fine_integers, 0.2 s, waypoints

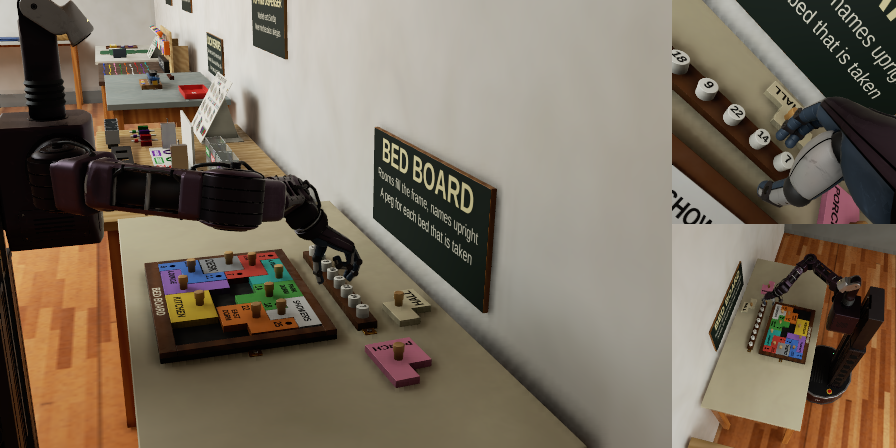R 543 -122 91, -1 1 -100, 100 9 -1, 44, tips 12 11 104, 20 68 105, 6 68 105, -8 34 55, -18 33 50. Base. Camera 140 -1391 641, 29 90 -32, 95 -30 0
54280,-12233,9116,-21121,-23065,-79,4432,1212,1064,10407,1986,6754,10536,553,6759,10484,-801,3368,5494,-1808,3295,4953,0,0,0

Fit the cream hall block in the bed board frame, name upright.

58078,-12488,9039,-23661,-20555,-22,4433,1220,1005,10415,1979,6737,10513,476,6718,10472,-802,3372,5481,-1771,3295,4874,6,26,3
